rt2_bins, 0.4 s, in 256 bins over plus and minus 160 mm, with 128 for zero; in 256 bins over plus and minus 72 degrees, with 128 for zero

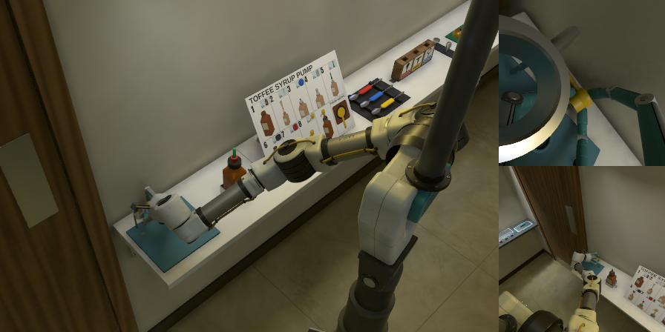R 740 104 18, 67 -28 -69, 5 -91 42, 21, tips 0 -17 199, 12 8 199, -16 10 199. Base. Camera -192 815 1410, 41 -55 -73, -79 -61 1

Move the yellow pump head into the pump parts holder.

0 92 121 144 129 131 155 246 128 128 128 129 128 128 128 127 128 128 128 128
